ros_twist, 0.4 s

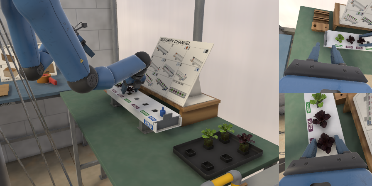R 513 115 970, 2 63 -77, 100 -4 0, 59. L 414 395 1124, 64 -6 -77, -9 -100 1, 38. Base. Camera 45 -847 1321, 45 83 -33, 87 -48 -2

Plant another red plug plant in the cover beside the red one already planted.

right_twist: {linear: {x: 0.000, y: 0.000, z: 0.000}, angular: {x: 0.00, y: 0.00, z: 0.00}}
right_gripper: {position: 0.078}
left_twist: {linear: {x: 0.000, y: 0.000, z: 0.000}, angular: {x: 0.00, y: 0.00, z: 0.00}}
left_gripper: {position: 0.038}
cmd_vel: {linear: {x: 0.000, y: 0.000}, angular: {z: 0.000}}
